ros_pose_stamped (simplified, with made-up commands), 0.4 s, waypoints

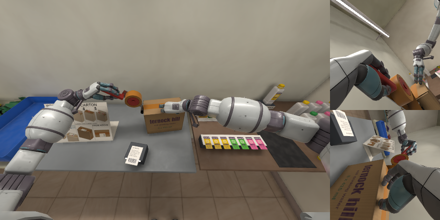R 646 -27 1011, 68 12 -72, -2 99 14, 40, tips 20 28 153, 33 88 154, 9 88 154. L 669 305 1116, 27 -83 -48, -4 49 -87, 16, tips 22 -37 153, 34 -73 154, 9 -74 155. Base. Head 0 46. Camera 128 0 1534, 70 0 -72, 0 -100 0
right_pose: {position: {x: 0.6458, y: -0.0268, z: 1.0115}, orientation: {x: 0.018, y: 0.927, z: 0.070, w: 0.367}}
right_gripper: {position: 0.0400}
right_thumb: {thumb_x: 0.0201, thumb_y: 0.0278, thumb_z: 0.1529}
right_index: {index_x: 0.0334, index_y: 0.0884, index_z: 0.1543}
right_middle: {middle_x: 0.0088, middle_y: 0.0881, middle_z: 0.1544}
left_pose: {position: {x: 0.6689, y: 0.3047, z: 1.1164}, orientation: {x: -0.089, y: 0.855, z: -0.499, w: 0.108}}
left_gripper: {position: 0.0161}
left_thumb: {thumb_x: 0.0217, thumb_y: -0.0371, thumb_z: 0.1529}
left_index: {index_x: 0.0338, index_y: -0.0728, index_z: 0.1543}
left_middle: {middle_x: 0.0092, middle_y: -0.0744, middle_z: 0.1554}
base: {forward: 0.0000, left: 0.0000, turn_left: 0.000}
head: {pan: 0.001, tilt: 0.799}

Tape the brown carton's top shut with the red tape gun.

right_pose: {position: {x: 0.6460, y: -0.0276, z: 0.9971}, orientation: {x: 0.019, y: 0.931, z: 0.067, w: 0.358}}
right_gripper: {position: 0.0407}
right_thumb: {thumb_x: 0.0301, thumb_y: 0.0274, thumb_z: 0.1533}
right_index: {index_x: 0.0357, index_y: 0.0890, index_z: 0.1552}
right_middle: {middle_x: 0.0085, middle_y: 0.0883, middle_z: 0.1543}
left_pose: {position: {x: 0.6707, y: 0.2989, z: 1.1161}, orientation: {x: -0.089, y: 0.851, z: -0.506, w: 0.107}}
left_gripper: {position: 0.0006}
left_thumb: {thumb_x: 0.0285, thumb_y: -0.0643, thumb_z: 0.1448}
left_index: {index_x: 0.0302, index_y: -0.0535, index_z: 0.1459}
left_middle: {middle_x: 0.0076, middle_y: -0.0594, middle_z: 0.1477}
head: {pan: 0.004, tilt: 0.800}
